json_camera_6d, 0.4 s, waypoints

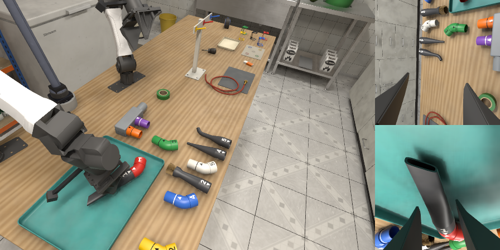R -233 179 638, 29 48 83, -67 -52 53, 49. L -159 -275 715, 42 89 16, -64 17 75, 75. Camera 628, 10 -71 -70
{"right": {"position": [-0.233, 0.179, 0.638], "rotation": [-0.685, 0.709, -0.168, -0.669, -0.519, 0.532], "gripper": 0.049}, "left": {"position": [-0.159, -0.275, 0.715], "rotation": [-0.639, 0.421, -0.644, -0.643, 0.168, 0.747], "gripper": 0.075}}

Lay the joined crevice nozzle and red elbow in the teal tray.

{"right": {"position": [-0.235, 0.172, 0.632], "rotation": [-0.689, 0.705, -0.169, -0.668, -0.527, 0.525], "gripper": 0.063}, "left": {"position": [-0.159, -0.275, 0.715], "rotation": [-0.638, 0.421, -0.644, -0.643, 0.168, 0.747], "gripper": 0.075}}
